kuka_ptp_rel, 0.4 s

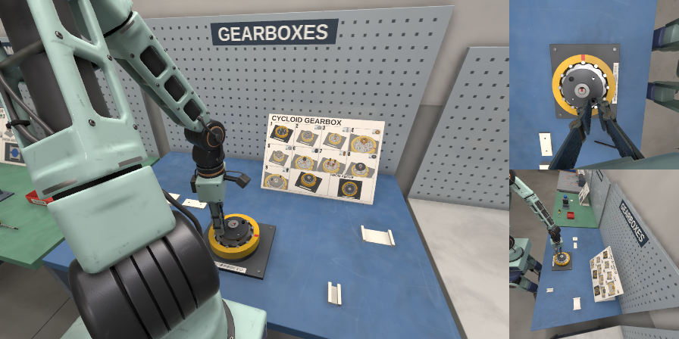R joints -59 29 -47 137 43 31 50, 341 93 101, -1 0 -100, -96 -28 1, 14. Torso joints 441. Base. Camera -72 -148 584, 80 25 -54, 28 -96 -3

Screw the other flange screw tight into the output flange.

PTP_REL {A1 11.39, A2 -4.54, A3 12.43, A4 1.11, A5 -11.14, A6 -4.50, A7 -40.48}
